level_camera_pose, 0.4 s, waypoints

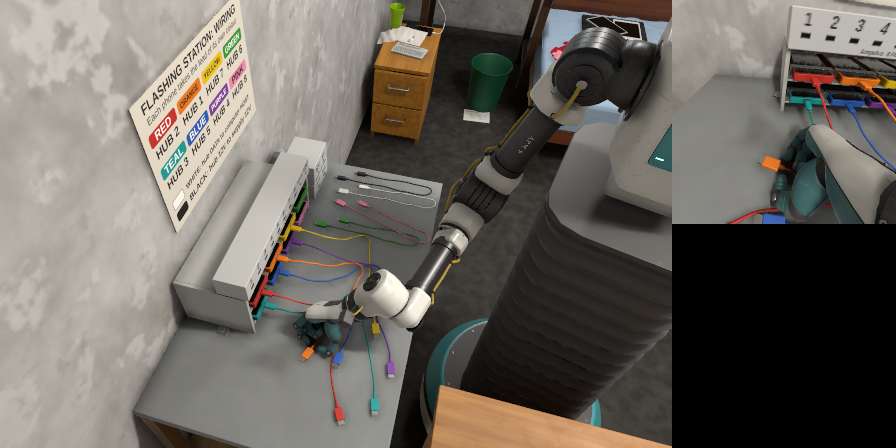R -50 971 478, -25 87 -42, -82 4 57, 10, tips 17 28 107, 18 64 107, 6 43 74, -10 40 66, -22 39 59. Base. Camera 1768, 0 76 65, 100 0 0
R488743370475587458418504557010t500500500i500500500m500500500r500500500l500500500 B500500500

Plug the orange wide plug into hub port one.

R488744370472586458418502557011i499501501
